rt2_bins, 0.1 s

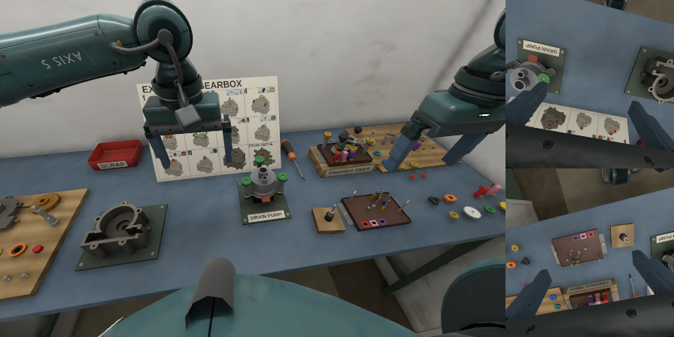R 324 -355 1112, 0 0 -100, 0 100 0, 110. L 413 52 1096, 0 0 -100, 0 100 0, 110. Base. Head -9 45. Camera 110 -12 1354, 70 -11 -70, -15 -99 0

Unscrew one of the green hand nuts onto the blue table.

0 128 127 127 130 128 124 0 128 128 128 128 128 128 0 128 128 128 128 128
